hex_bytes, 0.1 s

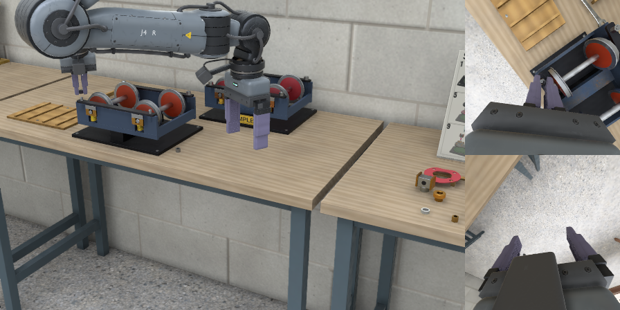R 26 428 1118, 0 100 0, 51 0 -86, 94. L -439 489 1650, -9 94 32, 96 0 28, 12. Base. Camera 638, 0 39 92, 100 0 0

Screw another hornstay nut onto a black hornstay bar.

8008008008008008000007F38028158038317FCE49800800800
